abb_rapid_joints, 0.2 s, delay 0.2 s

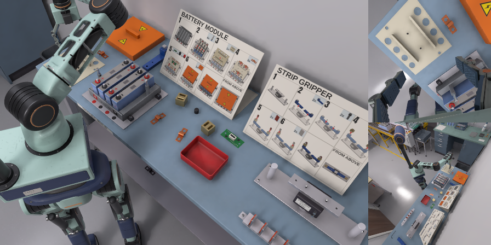R joints -121 -70 -99 93 -70 81 27, 547 -120 1016, -1 -1 -100, 9 -100 1, 118. Torso joints 448. Base. Camera -651 -237 1914, 58 -17 -80, -30 -96 0
MoveAbsJ [-121.5,-69.8,-98.8,93.4,-70.3,81.1,26.6], vmax, fine, tool0;
g_MoveTo 118.0;
Set_torso [448.2];
Set_base [0.0,0.0,0.0];

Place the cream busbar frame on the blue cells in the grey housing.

MoveAbsJ [-129.7,-70.6,-101.8,85.9,-69.9,80.7,10.7], vmax, fine, tool0;
